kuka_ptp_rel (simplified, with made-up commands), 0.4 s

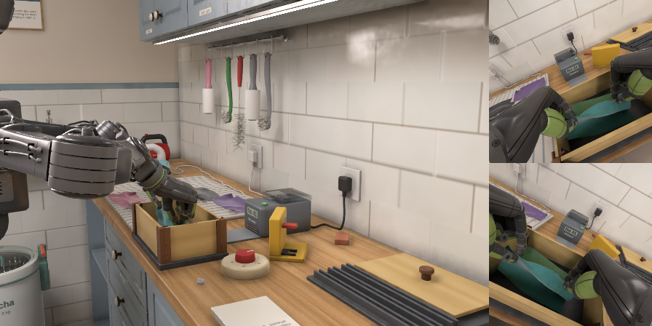R joints 85 81 -95 140 -137 60 -95, 404 -248 77, 12 22 -97, 98 -15 9, 0, tips 14 39 125, 16 52 126, 6 45 63, -10 43 56, -22 42 51. L joints 79 9 -84 113 40 -84 98, 412 -130 95, 1 -30 -95, -99 16 -6, 0, tips 15 -40 123, 16 -54 124, 7 -45 63, -10 -43 56, -22 -42 51. Torso joints 436. Base. Camera -85 -1236 406, 56 81 -17, 82 -57 -1

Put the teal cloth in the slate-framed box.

R: PTP_REL {A1 -1.69, A2 -0.93, A3 -0.80, A4 -0.32, A5 -5.17, A6 -0.32, A7 2.16}
L: PTP_REL {A1 -0.63, A2 0.38, A3 -0.73, A4 -0.16, A5 -2.32, A6 1.19, A7 0.13}
